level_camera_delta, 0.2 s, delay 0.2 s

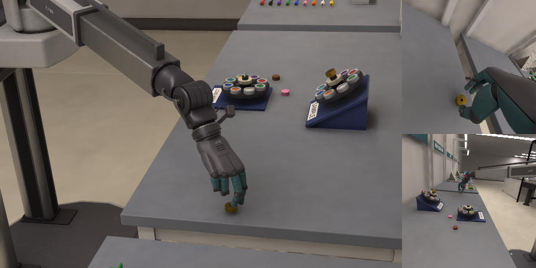R 14 789 1253, -1 100 0, 53 1 -85, 35, tips 15 22 122, 24 72 123, 6 72 123, -9 31 79, -18 32 70. Base. Camera 831, -3 45 89, 100 7 0

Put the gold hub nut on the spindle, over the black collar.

R499522500499499499501t500500500m500500500r499500499l500500500 B500500500
